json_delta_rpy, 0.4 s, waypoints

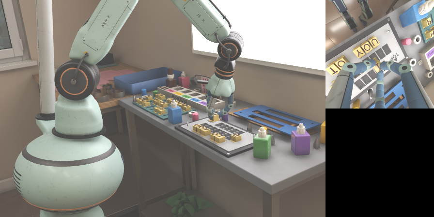R 379 -130 71, -4 35 -94, 89 45 13, 17, tips 0 -20 146, 8 4 142, -17 11 147. Base. Camera -303 -1029 471, 45 84 -31, 86 -50 -9

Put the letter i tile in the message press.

{"arm": {"position": {"x": -6.5, "y": -82.0, "z": -6.6}, "rotation": {"roll": -0.7, "pitch": 0.6, "yaw": 0.0}, "grip": 0.01, "thumb": {"thumb_x": 0.0, "thumb_y": 7.5, "thumb_z": -3.1}, "index": {"index_x": -0.9, "index_y": 0.1, "index_z": -0.7}, "middle": {"middle_x": 8.3, "middle_y": -11.2, "middle_z": -5.7}}, "base": {"forward": -0.1, "left": 0.1, "turn_left": 0.0}}
